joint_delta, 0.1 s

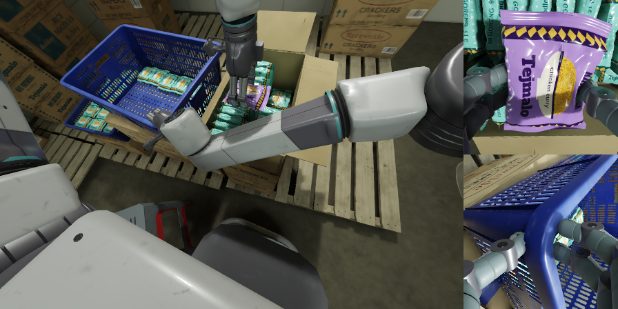R joints 118 -15 -111 100 30 -35 86, 424 404 796, 21 79 -57, 23 53 82, 19, tips 0 -18 145, 12 22 146, -12 15 146. L joints -26 138 53 107 -63 76 52, 554 161 861, 0 0 -100, 100 1 0, 54, tips 0 40 146, 12 -31 147, -12 -32 147. Torso joints 75. Camera 271 35 1180, 31 28 -91, 37 -92 -15

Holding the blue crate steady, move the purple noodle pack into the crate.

R501499500500502500500485t500506498i500496499m500497499 L513474490499497513476497t500498500i500501500m500501500
